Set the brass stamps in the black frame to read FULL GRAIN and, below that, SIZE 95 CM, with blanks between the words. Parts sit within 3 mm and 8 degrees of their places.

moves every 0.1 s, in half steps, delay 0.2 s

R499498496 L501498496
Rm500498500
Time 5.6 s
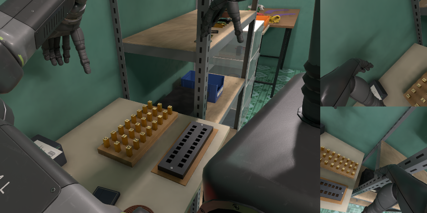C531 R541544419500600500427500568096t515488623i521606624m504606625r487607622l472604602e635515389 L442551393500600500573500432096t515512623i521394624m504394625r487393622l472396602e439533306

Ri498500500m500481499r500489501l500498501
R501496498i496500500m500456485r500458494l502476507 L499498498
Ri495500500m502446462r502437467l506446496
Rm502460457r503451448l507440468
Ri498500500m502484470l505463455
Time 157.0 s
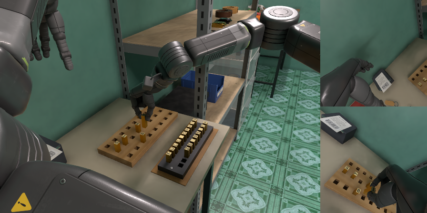C531 R484599400499600501414499551002t515534624i516557626m507544564r490542557l479540552e578539414 L443539368500600500573500432096t515512623i521394624m504394625r487393622l472396602e461532284

R586500418e527486507
R580500424
R569500436500500500500
R550506452
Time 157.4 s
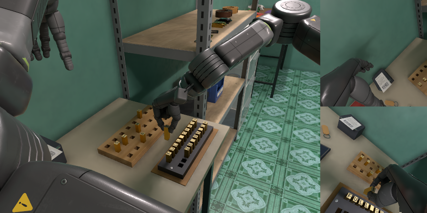C531 R502599384499600501415498552002t515534624i516557626m507545563r490542556l478541551e586536416 L443539368500600500573500432096t515512623i521394624m504394625r487393622l472396602e461532284

R534516467
R516528483
R507536494
R502536499e489516499
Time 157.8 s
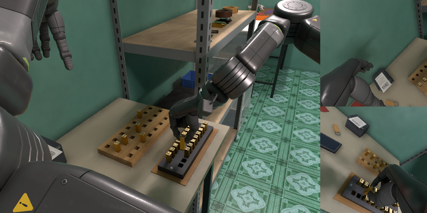C531 R510601375498600502415498552002t515534624i516557626m507545563r490542556l478541551e587536417 L443538368500600500573500432096t515512623i521394624m504394625r487393622l472396602e461532284

R502526499
R501512498
hold
hold
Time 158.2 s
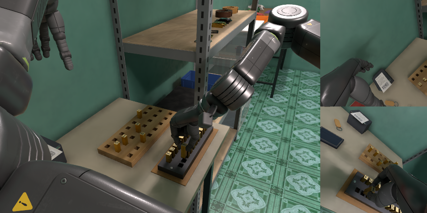C531 R511608375499600501415498552002t515534624i516557626m507545563r490542556l478541551e586539417 L443539368500600500573500432096t515512623i521394624m504394625r487393622l472396602e461532284

R502498499t503511497r500501499
hold
R502502499499502498500
R501506498
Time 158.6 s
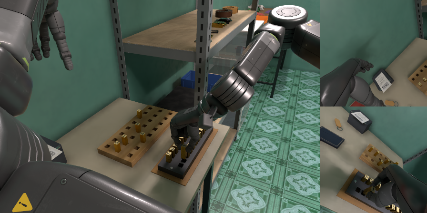C531 R511608375499600501415498552002t516534624i516557626m507545563r490543556l478541551e586540417 L443539368500600500573500432096t515512623i521394624m504394625r487393622l472396602e461532284

R499512498499504498500
R500516500
R502514499
R502506499t500511496
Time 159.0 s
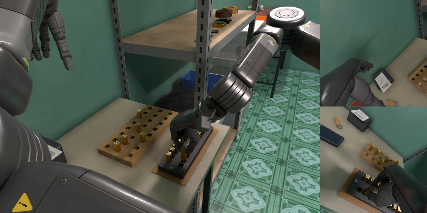C531 R511610374500600501416500554002t516534624i516557626m507545563r490543556l478541551e585541417 L443539368500600500573500432096t515512623i521394624m504394625r487393622l472396602e461532284

hold
R502498499
hold
R502500499
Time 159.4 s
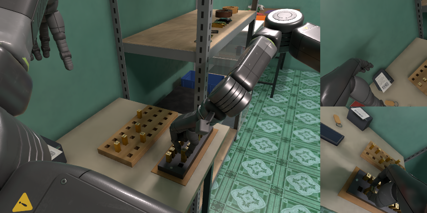C531 R511612375500600501416500554002t516534624i516557626m507545563r490543556l478541551e584542417 L443539368500600500573500432096t515512623i521394624m504394625r487393622l472396602e461532284

R502506499
R502512499
R502512499
R501508498t501508498i501491497
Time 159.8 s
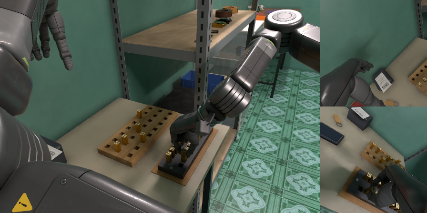C531 R511613375500600501416500554002t515534624i516557626m507545563r490543556l478541551e584543417 L443539368500600500573500432096t515512623i521394624m504394625r487393622l472396602e461532284

Rt500503499i500497499
R502498499t500499500i500501500
R502494499t500499500i500501500
R502490499t500498500i500502500
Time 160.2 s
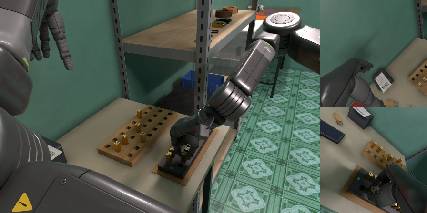C531 R511615374500600501416500554003t515533624i516558626m507545563r490543556l478541551e583544417 L442539368500600500573500432096t515512623i521394624m504394625r487393622l472396602e461532284

R502474499t500498500i500502500
R498460501t500497500i499504500
R484458503500498500500t500498500m500500501r500500501
R465470508t500499500i499503500m500501503r500499502l501498503e487480491
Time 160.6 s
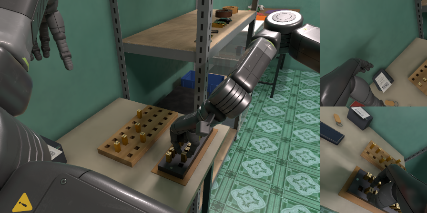C531 R511612375500600501416500554007t515531624i516560626m507545563r490543556l478541551e584543417 L443539368500600500573500432096t515512623i521394624m504394625r487393622l472396602e461532284

R438482516m500499506r500498506l500498505e471490488
R415490523m500497506r500499504e458498483
R399496526498498501500m500499506r500497504e445508477
R391498528m500500505r500498503l501500502e440510472
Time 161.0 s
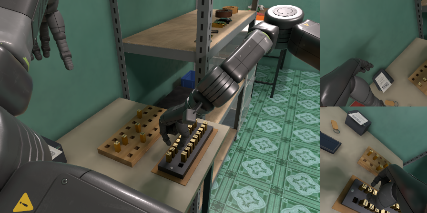C531 R504607376500600501415500553010t515529624i515564626m507545566r490542559l479540554e582539416 L443539368500600500573500432096t515512623i521394624m504394625r487393622l472396602e461532284

R386498530501496502500r500499503e434516467
R388498529l501500502e433520464
R400498528501498502500m499500501r500500502l500500502e437522462
R411498524r500500502e445520462
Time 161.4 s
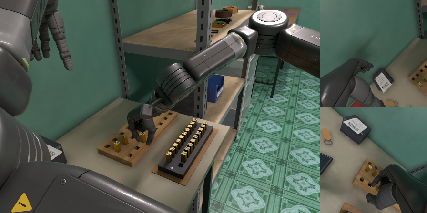C531 R480607383501600500414501551010t515529624i515564626m507543573r490539564l479539557e570541410 L442539368500600500573500432096t515512623i521394624m504394625r487393622l472396602e461532284

R436504517501498502500m500500501r500501501l500500501e457520469
R457508511r500501501e470518477
R481506506
hold
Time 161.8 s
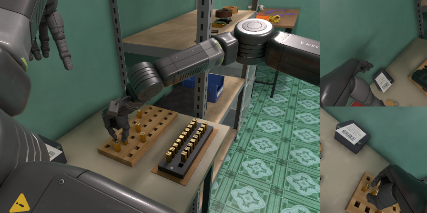C531 R463607387501600500414501550010t515529624i515564626m506543574r490540566l478539559e559545403 L442539367500600500573500432096t515512623i521394624m504394625r487393622l472396602e461532284

R502498501
hold
hold
R502514499
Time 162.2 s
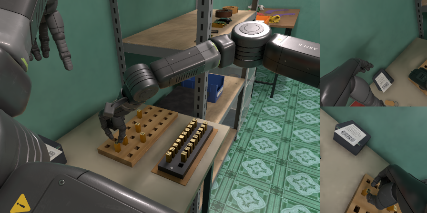C531 R461608388500600500414500550010t515529624i515564626m507543574r490540566l478539559e557546401 L442539367500600500573500432096t515512623i521394624m504394625r487393622l472396602e461532284

R502528499t500502500i501495499
R502532499t500504500i501493499
R502520501t500504500i501494500
R504510501t500504500i500496500
